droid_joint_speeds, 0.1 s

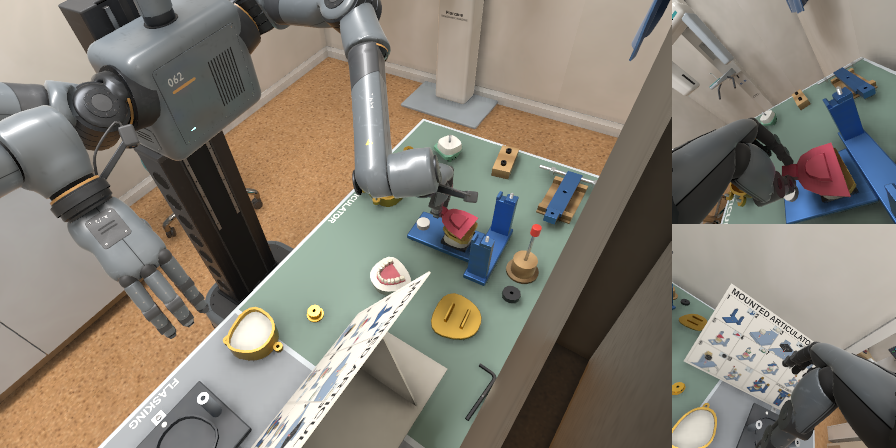R joints 44 131 -40 114 -67 53 -159, 469 -379 309, -1 0 -100, 98 -17 -1, 96, tips 17 -13 122, 29 106 123, 6 107 125, -18 107 121. L joints 102 20 -111 66 107 -99 163, 619 95 94, 1 4 -100, 27 -96 -4, 4, tips 16 -32 123, 25 -59 125, 6 -45 64, -14 -42 56. Torso joints 662. Base. Camera 889 -471 766, -47 47 -75, 80 59 -14

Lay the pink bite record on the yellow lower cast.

[0.00, 0.01, 0.00, 0.01, 0.00, 0.00, 0.00, 0.00, 0.000, 0.000, 0.000, 0.000, 0.000, 0.000, 0.000, 0.000, 0.000, 0.000, 0.000, 0.000, 0.02, 0.07, 0.01, 0.15, -0.02, 0.15, 0.35, 1.00, 0.000, 0.000, 0.000, 0.000, 0.000, 0.000, 0.000, 0.000, 0.000, 0.000, 0.000, 0.000, 0.000, 0.000, 0.000, 0.00]
